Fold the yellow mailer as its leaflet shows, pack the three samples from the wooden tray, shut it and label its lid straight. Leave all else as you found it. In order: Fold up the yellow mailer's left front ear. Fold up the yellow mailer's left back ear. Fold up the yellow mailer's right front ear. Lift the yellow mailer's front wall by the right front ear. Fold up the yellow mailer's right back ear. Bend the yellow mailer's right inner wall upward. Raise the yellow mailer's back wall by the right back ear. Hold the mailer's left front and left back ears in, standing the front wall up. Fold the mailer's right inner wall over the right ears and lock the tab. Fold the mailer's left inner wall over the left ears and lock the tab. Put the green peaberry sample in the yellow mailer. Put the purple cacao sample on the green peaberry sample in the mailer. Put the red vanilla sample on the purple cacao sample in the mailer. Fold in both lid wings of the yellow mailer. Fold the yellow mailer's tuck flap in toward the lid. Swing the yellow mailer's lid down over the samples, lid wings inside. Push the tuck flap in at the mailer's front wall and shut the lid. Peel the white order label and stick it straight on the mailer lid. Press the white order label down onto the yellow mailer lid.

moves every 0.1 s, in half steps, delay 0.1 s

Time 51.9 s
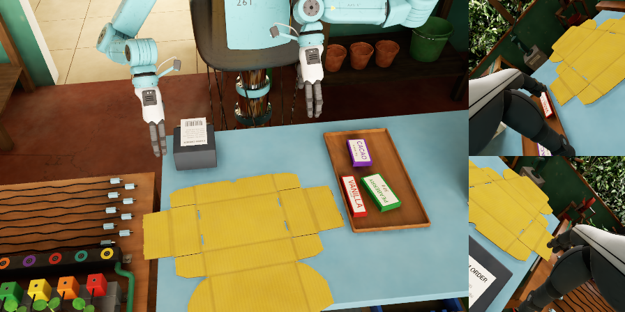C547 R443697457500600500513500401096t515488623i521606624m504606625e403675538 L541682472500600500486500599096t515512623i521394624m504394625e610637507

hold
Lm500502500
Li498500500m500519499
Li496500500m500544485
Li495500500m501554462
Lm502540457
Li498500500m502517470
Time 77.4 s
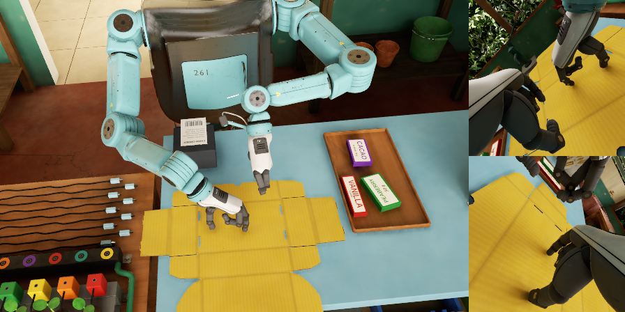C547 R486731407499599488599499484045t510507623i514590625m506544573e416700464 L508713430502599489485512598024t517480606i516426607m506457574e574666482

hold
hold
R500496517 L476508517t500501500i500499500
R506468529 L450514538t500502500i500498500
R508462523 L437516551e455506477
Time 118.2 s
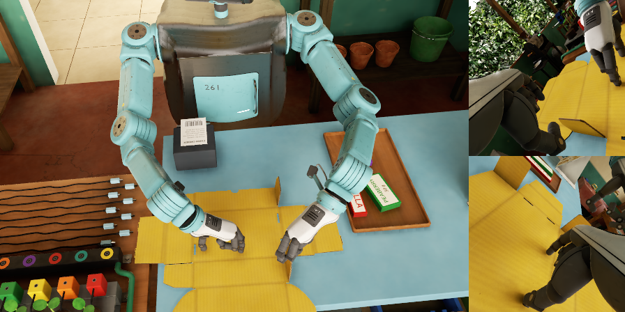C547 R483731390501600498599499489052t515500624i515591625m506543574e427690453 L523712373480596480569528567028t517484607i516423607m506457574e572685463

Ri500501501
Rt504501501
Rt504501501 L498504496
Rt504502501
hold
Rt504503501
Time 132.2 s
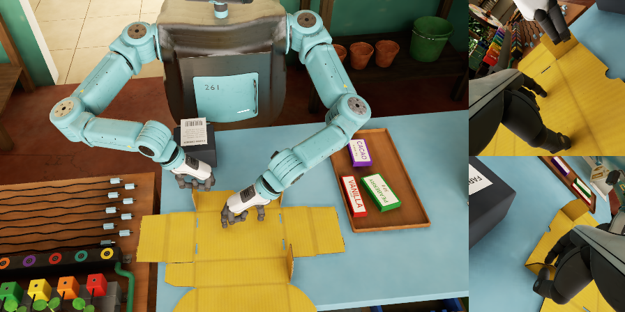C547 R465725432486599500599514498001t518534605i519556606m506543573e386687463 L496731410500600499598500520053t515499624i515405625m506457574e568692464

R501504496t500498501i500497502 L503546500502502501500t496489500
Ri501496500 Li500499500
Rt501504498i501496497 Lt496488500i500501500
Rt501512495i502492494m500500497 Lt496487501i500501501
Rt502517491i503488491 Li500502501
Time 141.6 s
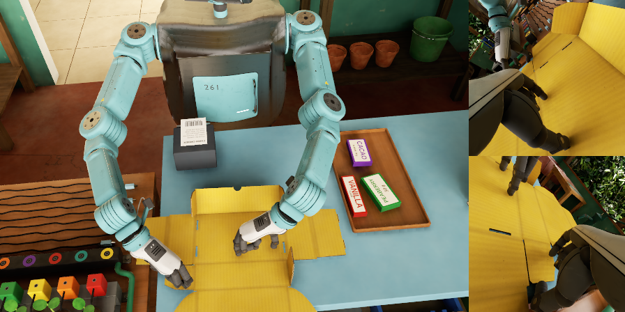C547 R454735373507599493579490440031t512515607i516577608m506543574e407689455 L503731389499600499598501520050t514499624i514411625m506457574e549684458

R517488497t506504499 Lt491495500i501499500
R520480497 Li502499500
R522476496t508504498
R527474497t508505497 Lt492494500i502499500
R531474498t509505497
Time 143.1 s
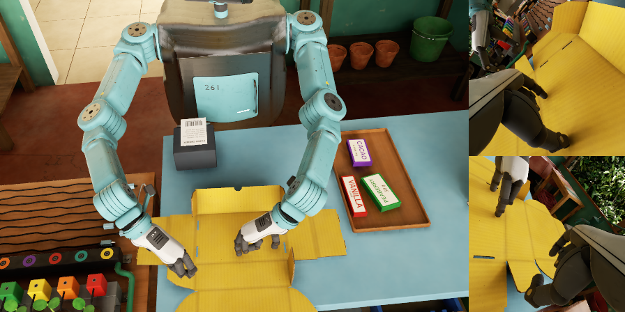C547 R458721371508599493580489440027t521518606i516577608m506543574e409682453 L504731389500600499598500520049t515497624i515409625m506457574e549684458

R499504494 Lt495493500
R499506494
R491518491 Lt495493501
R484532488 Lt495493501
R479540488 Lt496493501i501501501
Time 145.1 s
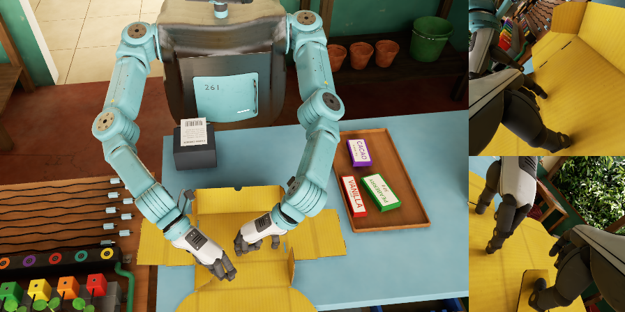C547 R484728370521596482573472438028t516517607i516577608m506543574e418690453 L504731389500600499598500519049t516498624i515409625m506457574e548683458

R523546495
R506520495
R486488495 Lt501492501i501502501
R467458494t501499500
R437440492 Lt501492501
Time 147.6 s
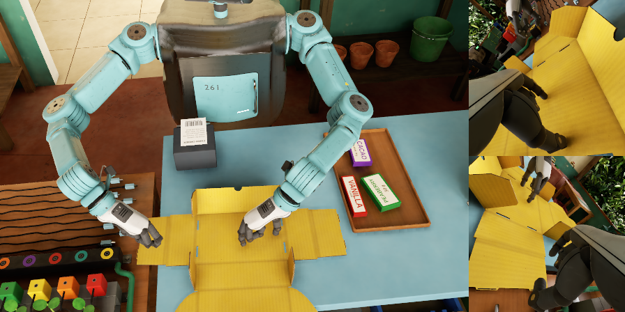C547 R434729393509599495587489452029t516517607i516577608m506543574e379689469 L506731398500600499593501537048t511496624i515410625m506457574e568690463

R497554498 Lt506502501
R503536495 L508548503t507502501
R515518496 Lt508502501
R522508496
R527508497 Lt509502501
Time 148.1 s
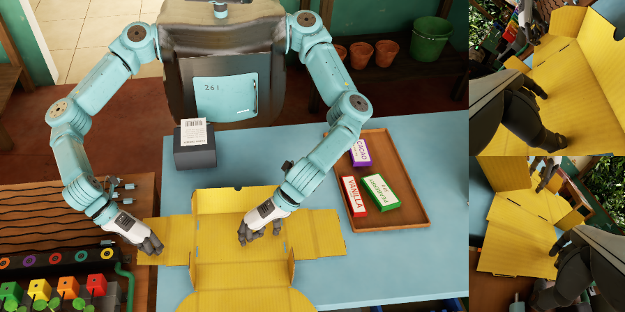C547 R435736393509599494587490452029t516516607i516577608m506543574e380692469 L506731398500600499593500536048t511496624i515410625m506457574e568690463

R527508497 Lt510502501i500498501
R527510497501498498500 Lt511502501
R527508497t503503499
R524504497t504505499 Lt512502500
R521498498 Li501495499
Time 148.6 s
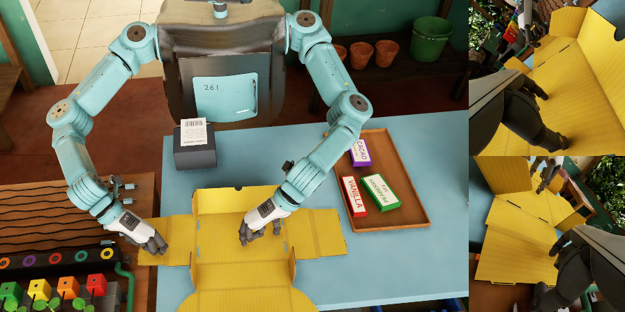C547 R437735393508600495587490453032t513513608i516577608m506543574e381692469 L506731398499600498593501536048t513498625i515412626m506457574e569690463

R521490498t506506498 Lt512500500
R522484496t507507497
R524476497t507508496 Lt512499500i500494499
R526476499t507508496 Li500493499
R528476498t507507495 Lt510496500i500492499
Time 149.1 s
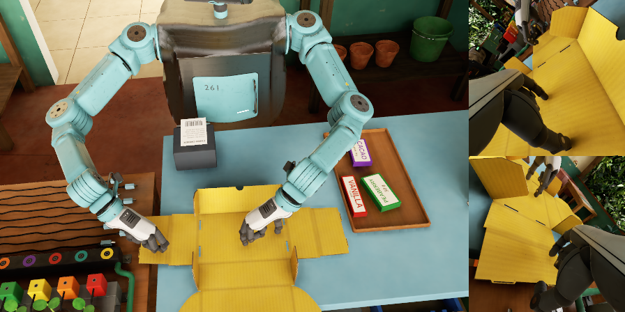C547 R438731393508600495588490453030t514515608i516577608m506543574e381691468 L506731398499600498593501536051t516501624i516413625m506457574e569690463

R533480499t507507495
R537484500 Lt509495501i499491500
R540488499 Lt509494501
R541494497 Li499490499
R541500497t505502498 Lt508493501i500492499
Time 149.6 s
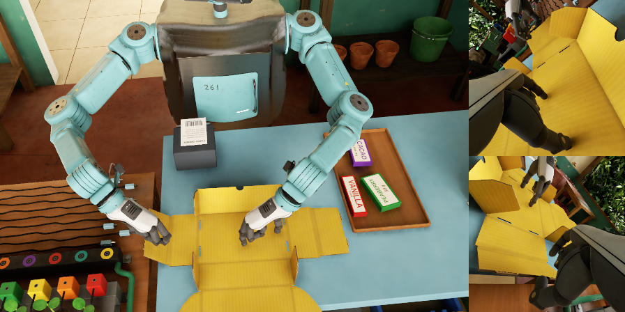C547 R441723394509599494588489453024t517522604i516577608m506543574e382688466 L506731398500600499593501536053t518500624i514407625m506457574e569690463

R538506498t504499499 Li501495499
R518506496498502496500t503497501 Lt505492501i501500500
R480502490493502485500t502495502 Lt504492501i501501500
R460498487491500481500t500495502 Lt503492501i500503500
R472496487t498495501 Lt502491501i500504501
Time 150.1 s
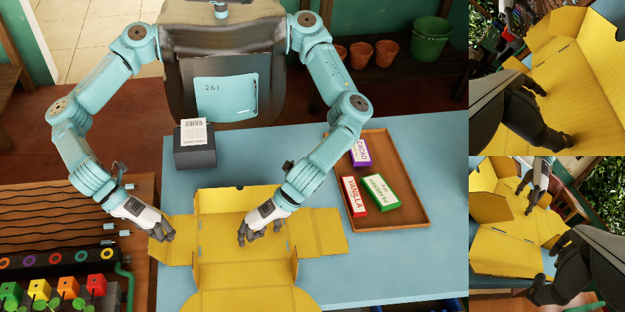C547 R441721392517598491586481453026t521520605i516577608m506543574e380690468 L506731398501600500593499536054t519500624i515403624m506457574e568690463

Rt496497501 Li500505501
Lt501490501i501506501
Rt498499500 Lt500489501i500507501
R500506497500500500500 Li501508501
R493516500498490496500e498502503 Lt499488501i501509501
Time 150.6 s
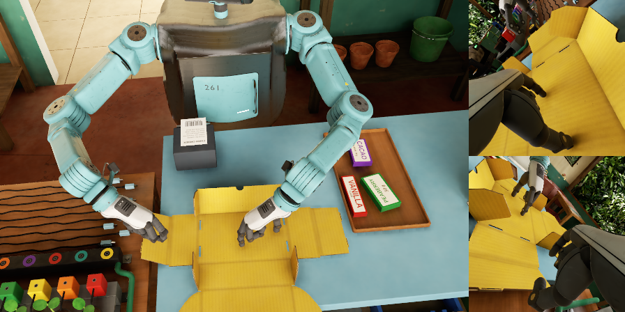C547 R440720392518598490586479454028t517517607i516577608m506543574e380690469 L506731398500600500593500537054t518500624i515404624m506457574e568690463

R484528501497478490500 Lt499487501i501510501
R480534503497472488500 Lt498486501i501511502
R483538503497470488500 Lt498485501i501512502
R491548499497480490500
R502558497 Lt497484501i502513501
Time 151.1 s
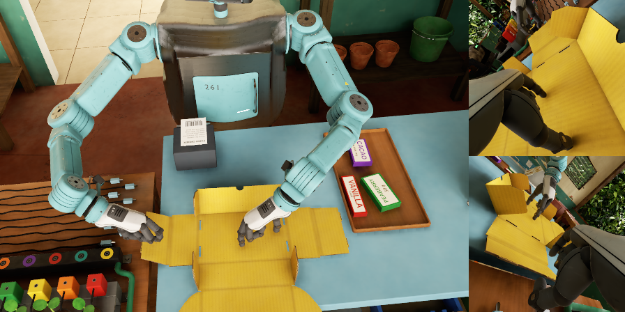C547 R437729394530595491591469474028t516517607i516577608m506543574e382695469 L506731398500600500593500537055t518501624i514405625m506457574e568690463

R517542497 Lt497483501i502514501
R531518498 Lt496482501i502515501
R540506496 Lt496481501
R540500496 Lt496480501i502515501
R534472497502500501500 Lt496480500i502515501
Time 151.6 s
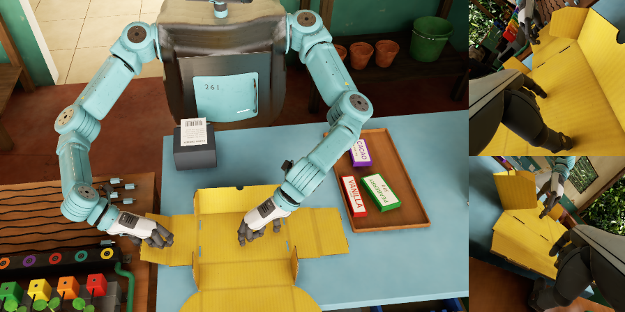C547 R444733394530595491591469474028t516517607i516577608m506543574e385697468 L506731398500600500593500537053t517501624i515407625m506457574e569690463

R530440496500500503500e498468486 Lt495479500
R535424496501500506500 Lt495478500i502515501
R547426496504500508500 Li502515501
R561436497505500511500 Lt495477499
R570446498505500513500t499500500 Li502515500
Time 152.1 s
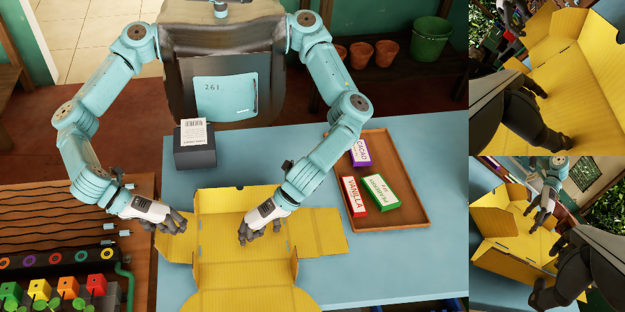C547 R455716395524597493593475473029t516517607i516577608m506543574e388688463 L506731399499600500593501538052t517500624i515409625m506457574e569690463

R578460497505500513500 Lt495476499
R586474497505500513500 Lt495478499
R591490496504500515500
R583500498502500514500e561474473 Lt495482499i501511501
R518496496501500508500e514478490 Lt496485500i501510501
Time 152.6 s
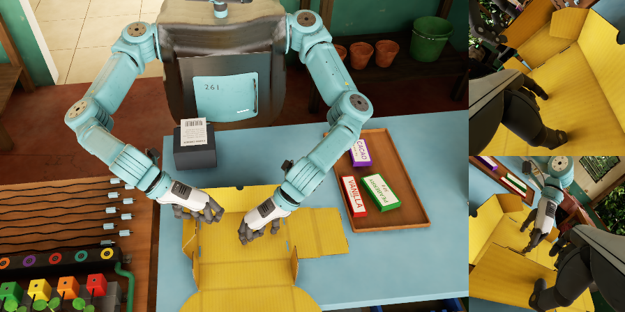C547 R476709396511599496596488473029t515516607i516577608m506543574e403680454 L506731398500600500593501537039t513490624i516413625m506457574e569690463

R440482491 Lt497489500i501509501
R397470490t501500500 Lt498493500i500508500
R398464491 Lt499496500i501506500
R435474491 Lt500499501i500504500
R476492493 Lt501501501i500503500
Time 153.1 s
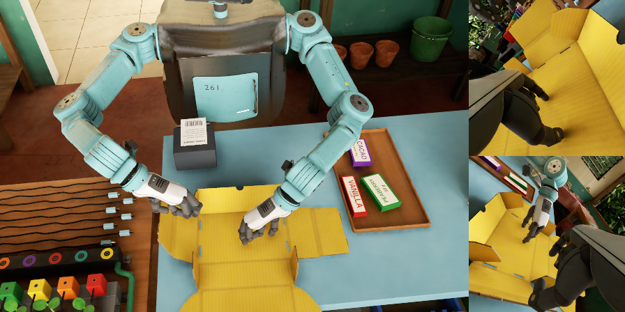C547 R457701395510599496596489473029t516516607i516577608m506543574e393677458 L506731398499600499593501537034t512485624i516415626m506457574e569690463

R497504493 Lt501504501i500502500
Lt502506501i500501500
Lt503508501i500500501
R498502496500500503500t500501500i500499500 L507538505503502500500t503510501i499498500
R494498498497500508500 L504512515503506500500t504512501i500497500
R488492499493502513500t500501500 L494498533503514500500t505514501i500496500
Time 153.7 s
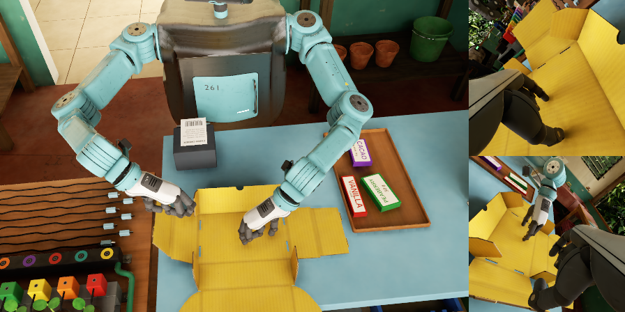C547 R456701395509600496596490473028t516517607i516577608m506543574e392676458 L506731399500600499593500536035t512486624i515415626m506457574e569690463

R488488503491502513500 L473496555502526501500t505513500i501497500
R490490503492500511500t500501500i500499500 L460496570499536502500t501504499i501497500
R496498495492500511500 L458500573499540502500t499499499i500498499
R508504486491500513500 L466504569500534500500t498497500e504506505
R518510478491500513500 L481504565500522500500
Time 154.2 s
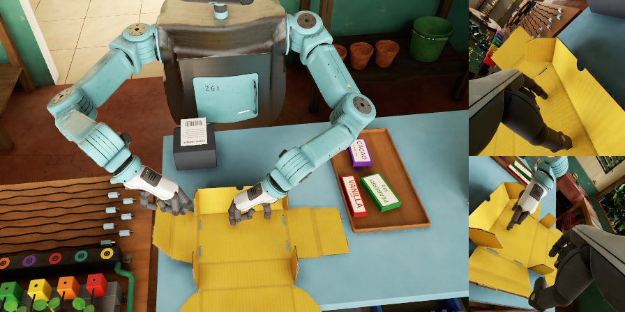C547 R453699394497599488596499473027t516518607i516576608m506543574e392673458 L498730414500600499600501510050t516499624i515410625m506457574e571693465

R524514473492500511500 L494500560502510501500t499499500
R526518470493500510500 L499502556503504500500
R528518468493500510500 L491502523503494500500
R529518469493500510500 L476500461502478501500
R523516475494500508500 L472496433500474500500
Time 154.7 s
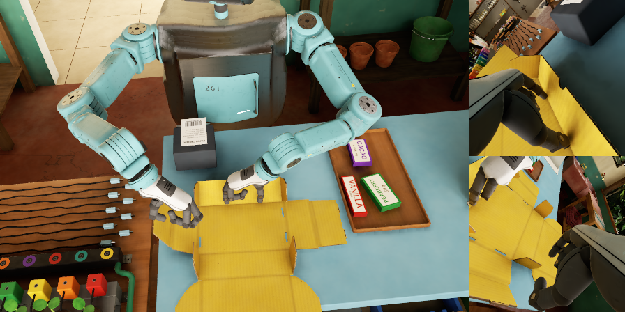C547 R459702386488598482596507472026t516518607i516575608m506543574e402672454 L495730425500600500600500507049t515497625i515409625m506457574e573694466

R512510487 L483498456500484500500
L495500487
hold
hold
R498502499
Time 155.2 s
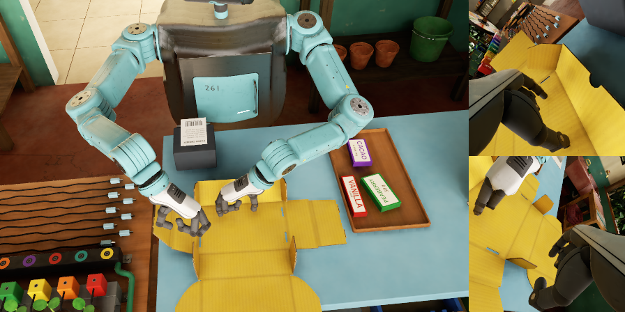C547 R462704384485597480596509472026t516518607i516575608m506543574e405671453 L492730417500600500599500516049t515497625i515409625m506457574e570693464

hold
hold
L500498503
hold
hold
hold
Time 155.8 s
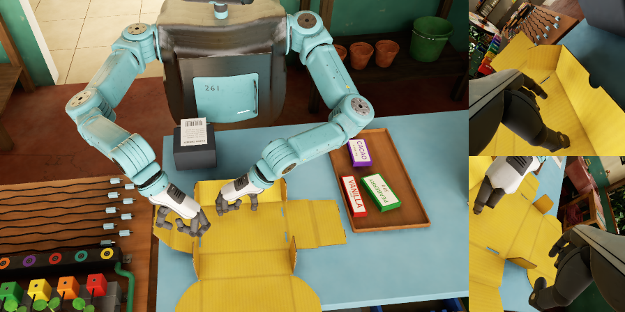C547 R461703384485597480596509472026t516518607i516575608m506544574e405671453 L492729418500600500599500516049t515497625i515409625m506457574e570693465

Le504492498
Le509476494
Le512464494
Le512460494
Le509462494
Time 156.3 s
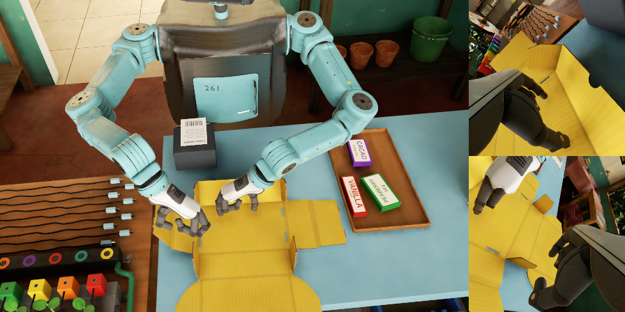C547 R461703384485597480596509472026t516518607i516575608m506543574e405672453 L492729418500600500599500516049t515497625i515409625m506457574e572686463

hold
hold
hold
R512532484497490508500t500501500i500499500 L497514498500498500500
R522562469494480515500t500502499i500498499 L493528495
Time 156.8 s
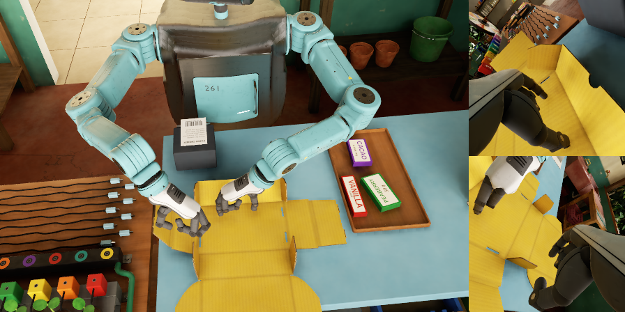C547 R462706383484596479596511474026t516518607i516575608m506543574e406672452 L492730418500600500599500517049t515497625i515409625m506457574e572684463

R527578465492478519500t500502500i500498500 L495534497501498498500
R522572469492482514500t500502500i500498500 L500536497
R513562478496488509500t501506499i501495499m500500497e538514498 L503538500t499496500
R507552487t501503500i501496500m500500501 L504538501501500498500
R503536495t501502500i501496501m500500501 L504538501t499494501i499498501
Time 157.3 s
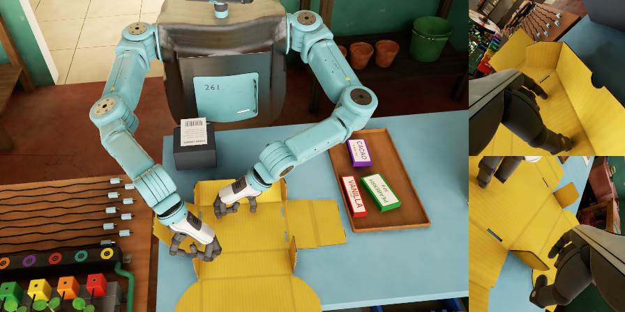C547 R467722376477593472597520487018t517523606i517570607m506543573e419677451 L491731417499600499598501518052t516501624i515411625m506457574e571685463

R502528497t500502500i500496501 Lt499493501
Rt500503500i500496500 Lt499492501
R502508494t500503500i500495500 Lt499491501
R503502495t501503500 Li500497500
Rt501503500i501495500 Lt499490501
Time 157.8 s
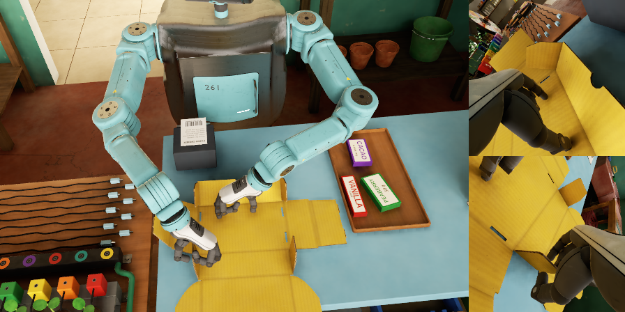C547 R467726376477593472597520487012t517527606i518564608m506543574e419679451 L491731417499600499598501518052t515501624i515411626m506457574e571685463

R502502497t500503500 Lt499489501i500497500
R502504497t500506500i501495500 L503540500i500497500
Rt500503500i500496500 Lt499488501i500496500
R501504496t500503500i500495500
R502504497t500503500i500495500 Lt498487501
